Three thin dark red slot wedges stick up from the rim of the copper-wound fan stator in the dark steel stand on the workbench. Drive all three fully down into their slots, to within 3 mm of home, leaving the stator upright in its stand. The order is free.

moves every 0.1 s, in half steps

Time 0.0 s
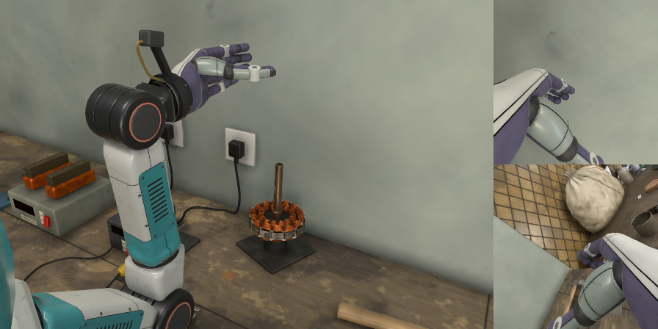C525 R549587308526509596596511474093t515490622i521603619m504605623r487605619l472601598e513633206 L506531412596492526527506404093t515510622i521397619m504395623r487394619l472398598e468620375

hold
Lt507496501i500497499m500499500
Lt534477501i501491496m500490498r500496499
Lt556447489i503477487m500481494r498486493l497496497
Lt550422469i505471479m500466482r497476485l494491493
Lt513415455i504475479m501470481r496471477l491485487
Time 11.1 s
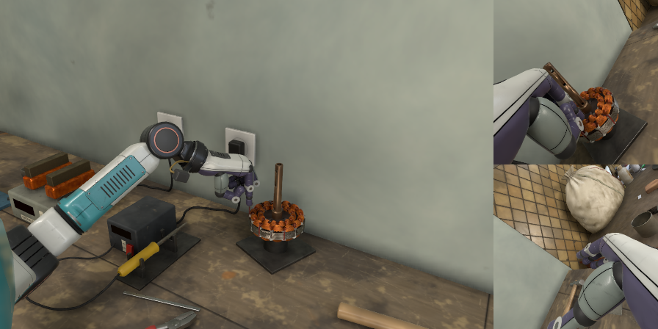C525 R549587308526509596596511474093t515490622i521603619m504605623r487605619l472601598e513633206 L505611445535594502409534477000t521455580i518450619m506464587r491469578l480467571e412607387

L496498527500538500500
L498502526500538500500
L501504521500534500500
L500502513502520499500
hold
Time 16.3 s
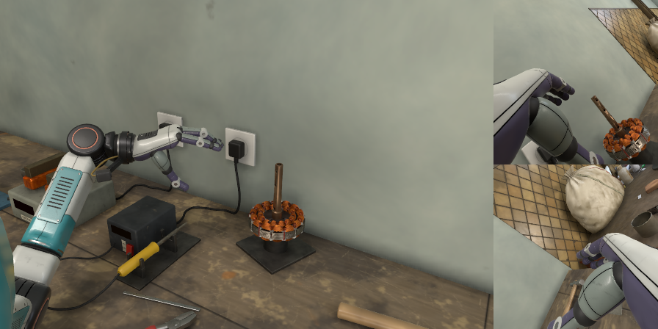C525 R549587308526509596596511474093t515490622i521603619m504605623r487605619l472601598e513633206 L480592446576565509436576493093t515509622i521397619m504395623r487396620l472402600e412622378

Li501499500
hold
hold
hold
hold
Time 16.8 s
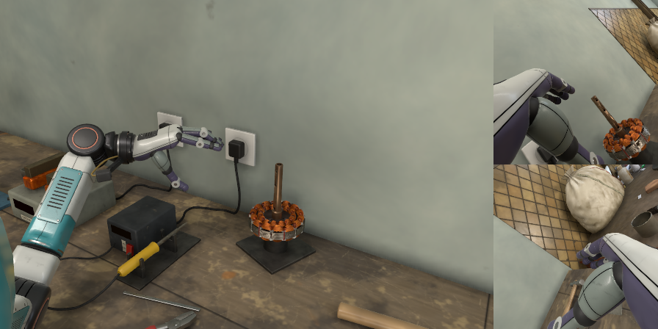C525 R549587308526509596596511474093t515490622i521603619m504605623r487605619l472601598e513633206 L481592446576565509436576493093t515510622i521396619m504395623r487395620l472398598e412622378

hold
hold
hold
hold
hold
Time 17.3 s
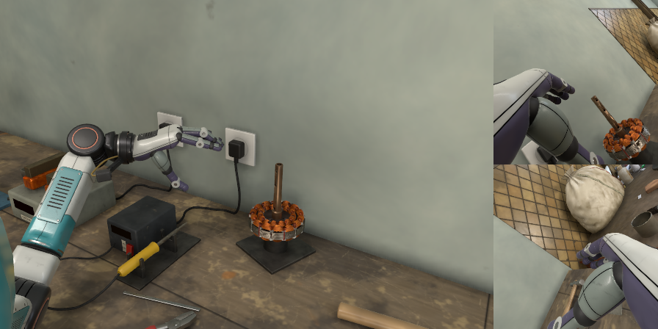C525 R549587308526509596596511474093t515490622i521603619m504605623r487605619l472601598e513633206 L481592446576565509436576493093t515510622i521396619m504395623r487395620l472398598e412622378

done
